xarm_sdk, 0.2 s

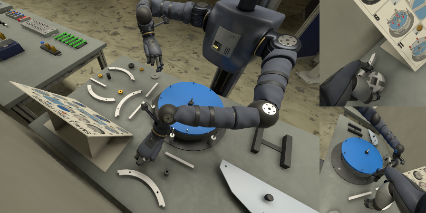R 440 -151 172, 0 0 -100, 26 97 0, 58, tips 15 10 124, 24 83 125, 6 83 125, -10 40 66, -21 39 60. L 720 156 35, 0 0 -100, -98 -20 0, 53, tips 15 -14 124, 24 -82 126, 6 -81 125, -10 -41 58, -22 -41 52. Base. Camera 812 346 641, -38 -47 -80, -79 61 1
right.set_servo_cartesian([440.1, -150.6, 171.9, -179.8, -0.2, 164.9])
right.set_gripper_position(511)
right.move_thumb(14.8, 10.4, 124.4)
right.move_index(23.5, 83.1, 125.2)
right.move_middle(6.0, 83.1, 124.9)
right.move_ring(-9.9, 39.8, 66.0)
right.move_little(-21.1, 38.7, 60.0)
left.set_servo_cartesian([720.1, 155.7, 34.5, -179.7, -0.2, -78.4])
left.set_gripper_position(470)
left.move_thumb(15.1, -13.6, 124.2)
left.move_index(23.9, -82.2, 125.5)
left.move_middle(6.1, -81.2, 125.2)
left.move_ring(-9.5, -41.1, 57.5)
left.move_little(-21.5, -41.0, 52.1)
base.move(0.0, 0.0, 0.0)

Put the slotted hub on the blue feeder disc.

right.set_servo_cartesian([439.7, -150.6, 172.1, -179.8, -0.1, 164.9])
right.set_gripper_position(513)
right.move_thumb(14.9, 10.7, 124.4)
right.move_index(23.5, 83.3, 125.2)
right.move_middle(6.6, 82.5, 124.7)
right.move_ring(-10.0, 39.8, 65.8)
right.move_little(-20.8, 38.6, 60.1)
left.set_servo_cartesian([715.8, 154.9, 78.2, -179.8, -0.1, -81.6])
left.set_gripper_position(340)
left.move_thumb(16.2, -34.7, 121.1)
left.move_index(22.7, -70.4, 124.5)
left.move_middle(6.1, -70.5, 123.1)
left.move_ring(-10.0, -41.6, 56.6)
left.move_little(-21.3, -41.0, 52.0)
